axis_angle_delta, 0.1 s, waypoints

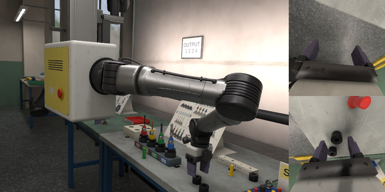R 346 -343 51, 0 0 -100, 100 -9 0, 58. L 256 368 118, 0 0 -100, 0 -100 0, 94. Base. Camera -395 -918 458, 62 78 -13, 78 -62 4

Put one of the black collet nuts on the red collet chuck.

right position: 0.0 0.1 -2.0; rotation: 0.00 0.00 1.00 5.1
left position: 0.0 0.0 0.1
base: 0.0 0.0 0.0
